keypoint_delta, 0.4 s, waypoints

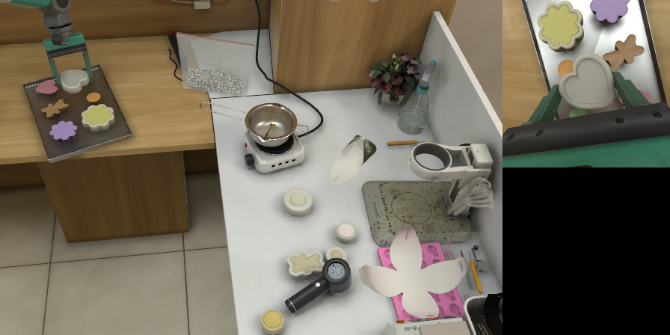R -492 1168 1335, 16 90 -39, -93 0 -38, 82. Base. Camera 1248, 2 76 65, 100 -2 0

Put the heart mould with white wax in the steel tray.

R498511502494500501506500502
